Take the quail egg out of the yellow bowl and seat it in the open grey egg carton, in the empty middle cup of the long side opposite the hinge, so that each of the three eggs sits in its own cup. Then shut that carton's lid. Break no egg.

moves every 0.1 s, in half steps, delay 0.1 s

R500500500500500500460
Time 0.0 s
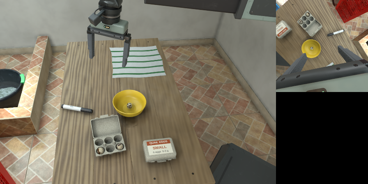C544 R478625421492600495404494527110e507558420

R505498497496506505460
R511496496491518512460
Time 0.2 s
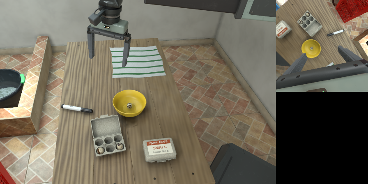C544 R478625421491599495404493528110e508558420

R524488494480534522500
R535478492471550530500
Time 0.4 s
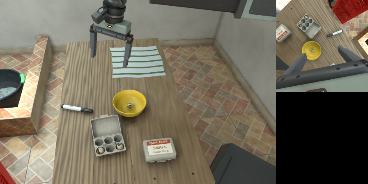C544 R480624420483598490409488539087e516558422

R544464492461564538460
R549448493453572540475
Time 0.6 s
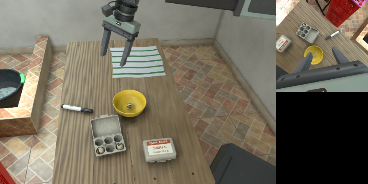C544 R484621419468593483422484560047e530558424

R549440498452570538500
R546436504454564532500
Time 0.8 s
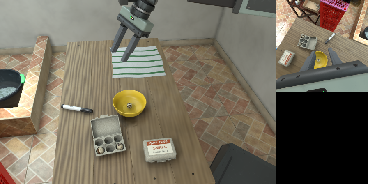C544 R489615419450584479442486581045e547558426

R538444506460550527500
R529458507471536518500
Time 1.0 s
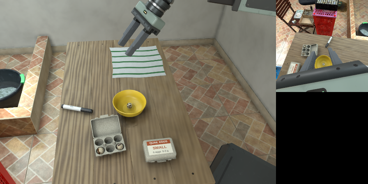C544 R494609420438575478460494592045e559558427

R516476505483520510500
R505490502493508504500
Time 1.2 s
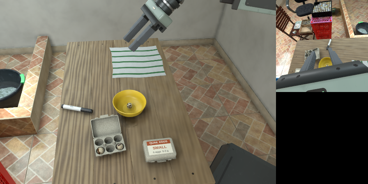C544 R496606420433571478469500595045e565558427

hold
hold
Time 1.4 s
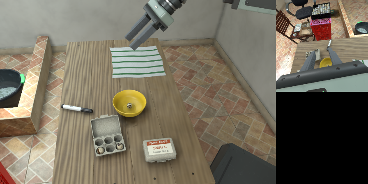C544 R496606420432570478469500595045e565558427

hold
R500502500
R500508500e500508500
R500518500e501520502
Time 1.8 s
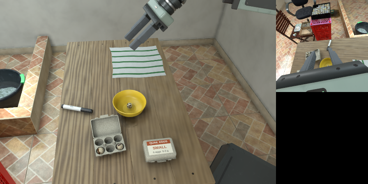C544 R496606420433571478469500595045e565559427

R500528500e503530501
R500536500e500536500
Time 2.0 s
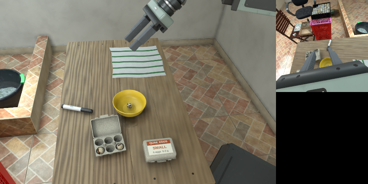C544 R496608420433571478469500595045e565562427

R500546500e497542499
R500554500e496546500
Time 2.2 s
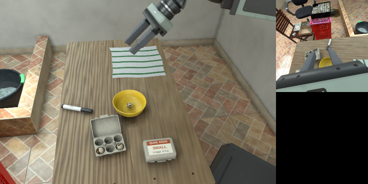C544 R496612420433571478469500595045e565566427

R500558500e495546498
R500554500e497546499
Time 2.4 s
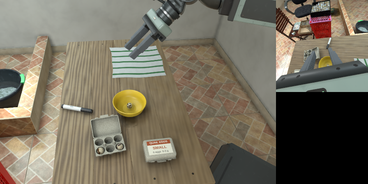C544 R496618420433571478469500595045e564571427

R500554500e497546499
R500550500e500546500
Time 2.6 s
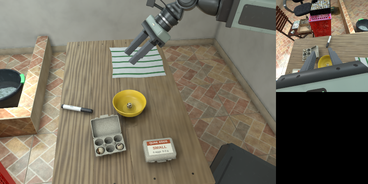C544 R496623420434572478469500595045e564576426

R500554500e498546501
R501552502e500546500
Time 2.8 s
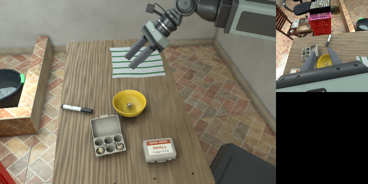C544 R496628420434572478469500595045e564581426

R500552500e500546500
R500552500e500546500
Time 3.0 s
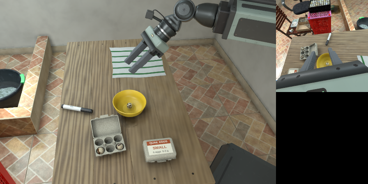C544 R496633420434572479469500595045e564586427

R500552500e500546500
R500552500e500546500
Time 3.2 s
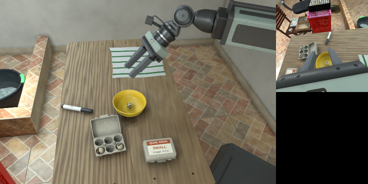C544 R496638420434572479469500595045e564591426

R500552500e500546500
R500550500e500546500
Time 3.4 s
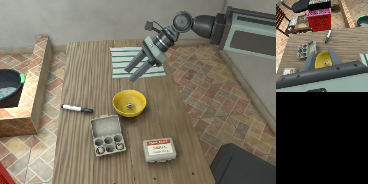C544 R496643420434572479469500595045e564596426

R500552500e500546500
R500552500e500546500
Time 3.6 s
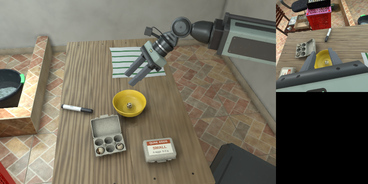C544 R496648420434572479469500595045e564601427

R500552500e500546500
R500552500e500546500
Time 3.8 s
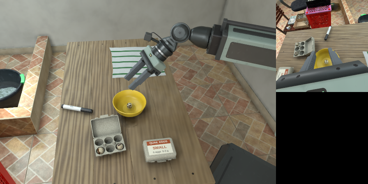C544 R496653420434572479469500595045e564606426

R500550500e500546500
R500550500e500546500
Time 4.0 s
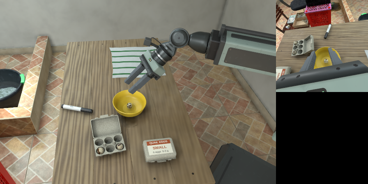C544 R496658420434572479469500595045e564611426

R501550502e500546500
R501550502e500546500
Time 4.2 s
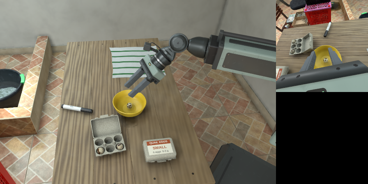C544 R496663420433571479469500595045e564616427

R500546500e503546501
R500540500e505546502
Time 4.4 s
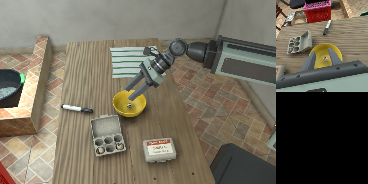C544 R496668421433571478469500595045e564621427

R500528500e504534500
R502516499e502518499
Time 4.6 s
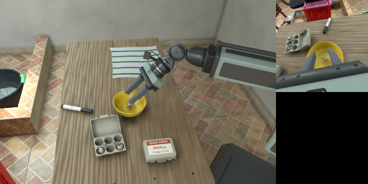C544 R496672421433571478469500595045e565625427

Re502506499
hold
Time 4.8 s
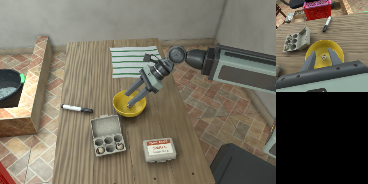C544 R496673420432570478469500595045e565626427

hold
R499512503502500495500
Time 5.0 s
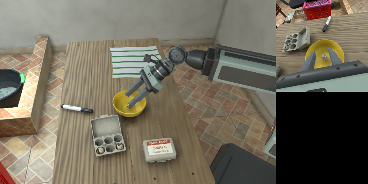C544 R496673420433571478469500595045e565626427

R501524506504500486500
R501534506507500480500
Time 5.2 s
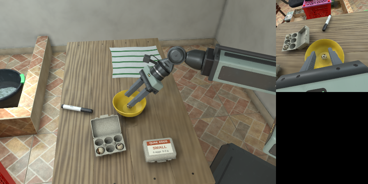C544 R496676421437575479469500595045e563626427

R502536503509500475500
R500532500508502477500
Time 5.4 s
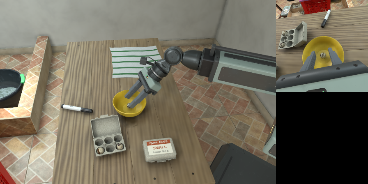C544 R496679421442579481469500595045e559626426

R500524500506502483500
R500514500
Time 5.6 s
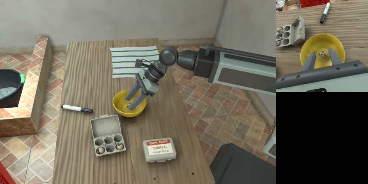C544 R496682421447583483470500595045e556626425

hold
hold
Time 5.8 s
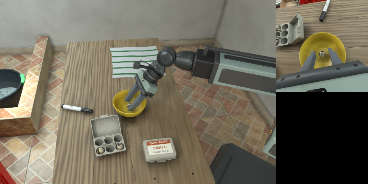C544 R496682421448584484470500595045e555626425

hold
R500500500499500498476
hold
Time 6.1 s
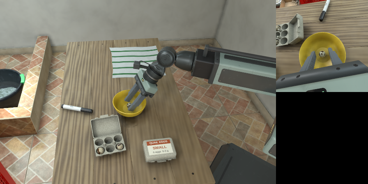C544 R496682421448584484470500595045e555626425

R500498500
hold
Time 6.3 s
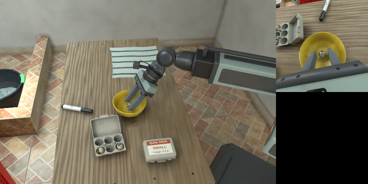C544 R496682421449584483470500595023e555626425

hold
hold
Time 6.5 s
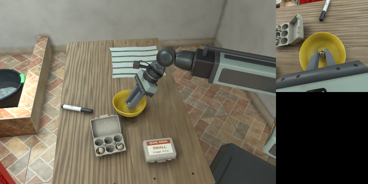C544 R496682421449584483470500595023e555626425

hold
R500490500e502490499
R500474500e502474499
R500456500e504460500
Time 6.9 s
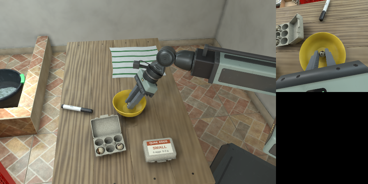C544 R496681421449584483470500595023e555624425

R500446500e505454502
R500444500e507452501
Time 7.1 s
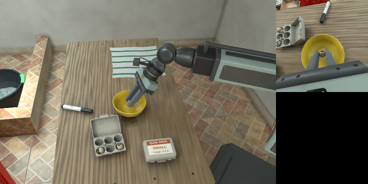C544 R496676421449584483470500595023e555619425

R500448500e503454501
R500462500e497460499
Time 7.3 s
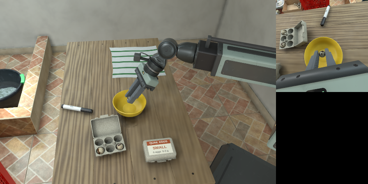C544 R496671421448584483470500595023e555613425

R500480500e497478499
hold
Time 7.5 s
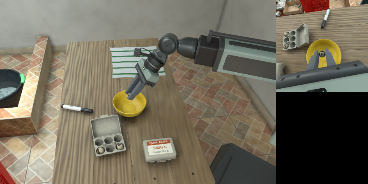C544 R496667421449584483470500595023e554610425

hold
R495500482
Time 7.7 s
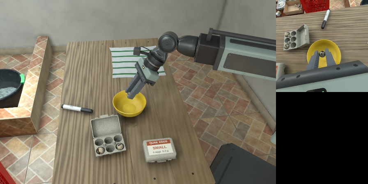C544 R496667421449584483470500595023e554611425

R489500460
R481500433
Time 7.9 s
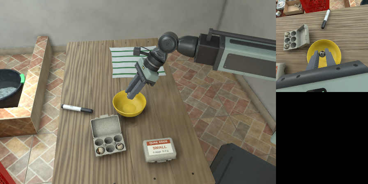C544 R495667419449584483470500595023e554611422

R475500413
R469500396501498502500
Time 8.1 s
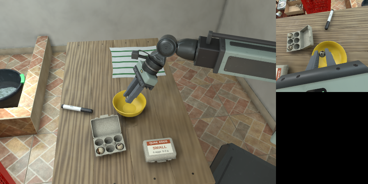C544 R493667411449584484470500595023e551611415

R469498387
R469498382
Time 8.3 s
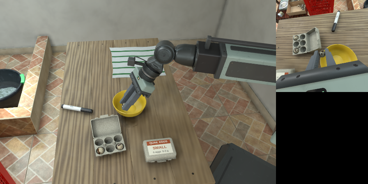C544 R490667400448584484469499595023e548611405

R468498385
R469498391
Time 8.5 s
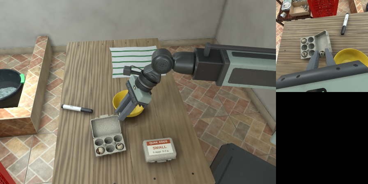C544 R486667388448584484469499595023e545611395

R472498405
R481498428
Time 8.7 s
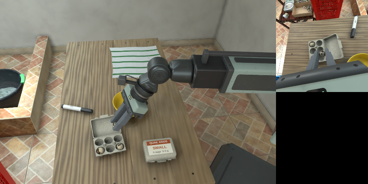C544 R483667377448584484469499595023e542611386

R486498450
R494498476
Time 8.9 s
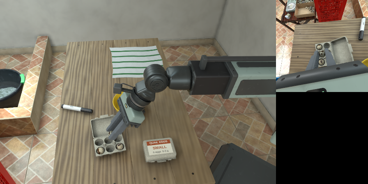C544 R481667370448584484469499595023e541611382

hold
hold
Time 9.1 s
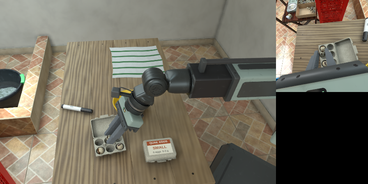C544 R481667368448584484469499595023e540611381

hold
R500500500
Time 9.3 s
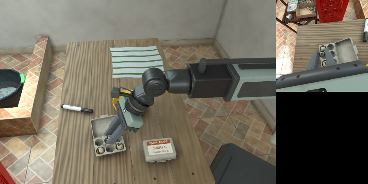C544 R481667368448584484469500595023e540611381

R500508500e498510501
R500526500e498526501
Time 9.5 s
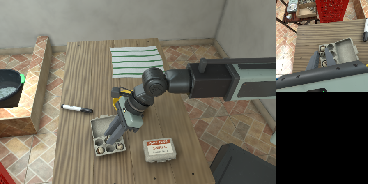C544 R481668368448584484469500595023e540611381

R500544500e498540501
R500552500e496548500
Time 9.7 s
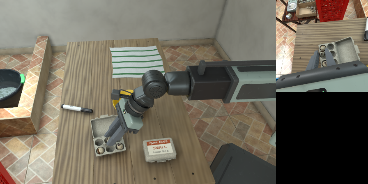C544 R481672368449584484469500595023e540616381

R500550500e496546500
R500542500e501544502
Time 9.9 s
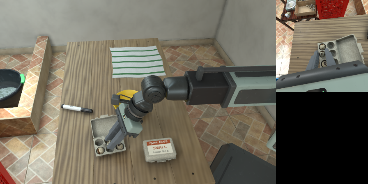C544 R481677368449584484469500595023e540621381

R500526500e501528502
hold
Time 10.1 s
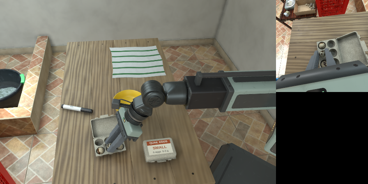C544 R481681368448584483469500595023e540624381

R500500500
hold
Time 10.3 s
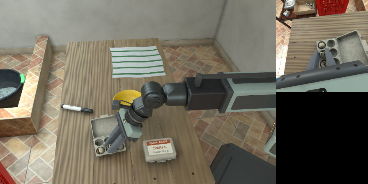C544 R481681368448584484469500595023e540624381

hold
R500500500500500500504
hold
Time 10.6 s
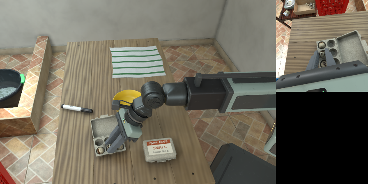C544 R481681368449584484469500595023e540624381

hold
hold
